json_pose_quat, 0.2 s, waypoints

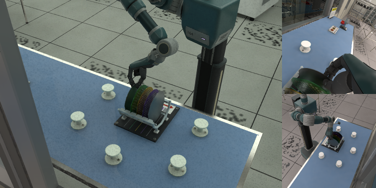R 477 -14 168, 25 5 -97, 32 -95 3, 1, tips 16 38 124, 23 55 125, 7 53 125, -10 43 56, -22 40 53. Base. Camera 1197 742 981, -54 -55 -64, -71 70 0
{"arm": {"position": [0.477, -0.014, 0.168], "rotation": [0.004, -0.979, -0.162, -0.127], "gripper": 0.001, "thumb": [0.016, 0.038, 0.124], "index": [0.023, 0.055, 0.125], "middle": [0.007, 0.053, 0.125], "ring": [-0.010, 0.043, 0.056], "little": [-0.022, 0.040, 0.053]}, "base": [0.000, 0.000, 0.000]}

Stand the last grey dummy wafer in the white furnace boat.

{"arm": {"position": [0.475, -0.015, 0.180], "gripper": 0.015, "thumb": [0.015, 0.029, 0.124], "index": [0.023, 0.064, 0.125], "middle": [0.007, 0.064, 0.125], "ring": [-0.010, 0.041, 0.059], "little": [-0.022, 0.040, 0.055]}}
